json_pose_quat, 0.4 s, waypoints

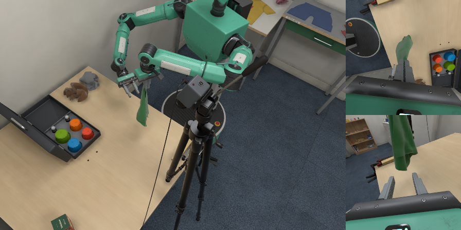R 603 -40 185, 11 94 -31, 99 -11 0, 44. L 631 117 419, 0 0 -100, 99 -15 0, 2. Base. Camera 1176 810 1418, -44 -39 -81, -76 64 11
{"right": {"position": [0.603, -0.040, 0.185], "rotation": [0.390, -0.604, -0.540, -0.437], "gripper": 0.044}, "left": {"position": [0.631, 0.117, 0.419], "rotation": [0.001, 0.759, 0.651, -0.001], "gripper": 0.002}, "base": [0.000, 0.000, 0.000]}

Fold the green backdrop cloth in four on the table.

{"left": {"gripper": 0.001}}
